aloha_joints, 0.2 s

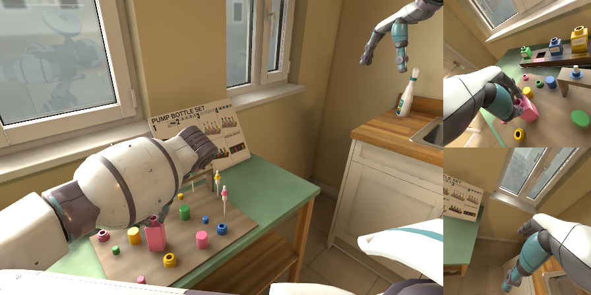R joints 128 53 -54 104 -105 105 -136, 706 -281 1320, 0 0 -100, 100 0 0, 119, tips 21 -14 152, 30 130 154, 6 130 155. L joints 124 74 -95 126 59 -114 125, 589 461 970, 0 5 -100, -17 -98 -4, 13, tips 21 -42 153, 34 -78 155, 9 -73 154. Torso joints 395. Base. Camera 36 400 1455, 86 -21 -46, -24 -97 -2
[2.158, 1.296, -1.656, 2.193, 1.024, -1.983, 2.183, 0.11, 0.021, -0.042, 0.153, 0.034, -0.078, 0.155, 0.009, -0.073, 0.154, 2.227, 0.918, -0.941, 1.817, -1.827, 1.836, -2.377, 1.00, 0.021, -0.014, 0.152, 0.030, 0.130, 0.154, 0.006, 0.130, 0.155, 0.395, 0.000, 0.000, 0.000]

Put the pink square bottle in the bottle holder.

[2.175, 1.298, -1.636, 2.195, 1.035, -2.004, 2.158, 0.00, 0.023, -0.061, 0.147, 0.032, -0.068, 0.152, 0.009, -0.066, 0.151, 2.227, 0.919, -0.940, 1.817, -1.826, 1.835, -2.377, 1.00, 0.021, -0.014, 0.152, 0.030, 0.130, 0.154, 0.006, 0.130, 0.155, 0.395, 0.000, 0.000, 0.000]
